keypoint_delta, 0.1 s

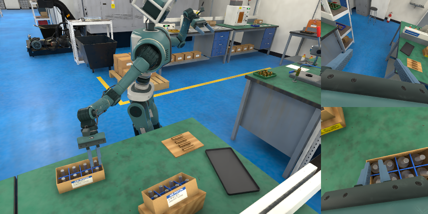R -246 642 609, 25 79 -55, -90 -2 -43, 21. L 339 239 1465, 62 48 -62, -72 4 -69, 110. Base. Camera 726, 2 51 86, 100 -4 0

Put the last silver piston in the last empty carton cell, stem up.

R481458504537501518464499483 L500500500 B500500500
